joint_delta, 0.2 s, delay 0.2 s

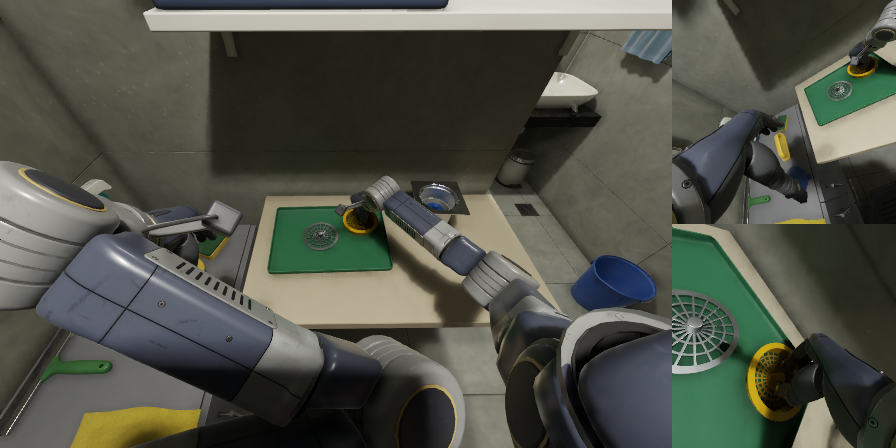R joints 32 54 -68 59 32 -53 18, 663 -222 26, 1 -11 -99, 99 13 0, 3, tips 15 32 124, 17 57 126, 6 43 72, -10 40 63, -21 40 57. L joints -76 83 48 131 -82 -103 -46, 363 128 327, 0 0 -100, -100 0 0, 96, tips 15 12 123, 21 -106 124, 4 -106 125, -13 -107 122, -28 -104 102. Torso joints 663. Base. Camera 111 -19 658, 65 -14 -75, -22 -98 0

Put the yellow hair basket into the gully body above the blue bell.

R519531522554518431494497t502516495i502484494m500500496r500500497l501500497 L499500499501499500500500 B500500500
